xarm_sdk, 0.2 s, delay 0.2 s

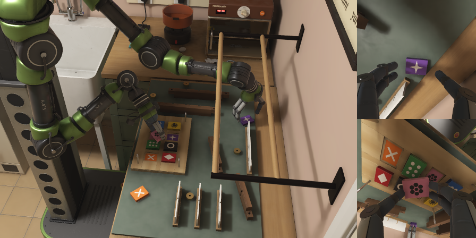R 400 -100 77, 31 6 -95, -57 81 -14, 47, tips 0 -32 145, 12 32 146, -12 32 147. L 745 68 51, 0 0 -100, 87 49 0, 76, tips 0 47 146, 12 -46 146, -12 -46 147. Base. Camera 575 -1070 1091, -7 72 -69, 99 11 1
right.set_servo_cartesian([400.2, -100.2, 77.1, -171.9, 16.8, -142.5])
right.set_gripper_position(314)
right.move_thumb(0.0, -31.7, 145.1)
right.move_index(11.5, 31.9, 146.4)
right.move_middle(-11.5, 32.1, 146.5)
left.set_servo_cartesian([745.2, 68.4, 51.2, -179.8, 0.1, 119.6])
left.set_gripper_position(514)
left.move_thumb(0.0, 47.3, 145.8)
left.move_index(11.5, -45.8, 146.3)
left.move_middle(-11.5, -46.3, 146.5)
base.move(0.0, 0.0, 0.0)

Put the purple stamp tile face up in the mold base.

right.set_servo_cartesian([388.7, -77.1, 79.9, -174.3, 3.8, -109.9])
right.set_gripper_position(215)
right.move_thumb(0.0, -17.0, 141.4)
right.move_index(11.5, 19.2, 143.6)
right.move_middle(-11.5, 18.4, 143.7)
left.set_servo_cartesian([744.9, 68.4, 50.2, -179.9, 0.2, 119.7])
left.set_gripper_position(519)
left.move_index(11.5, -46.2, 146.3)
left.move_middle(-11.5, -46.3, 146.3)
base.move(0.1, -0.2, 0.0)
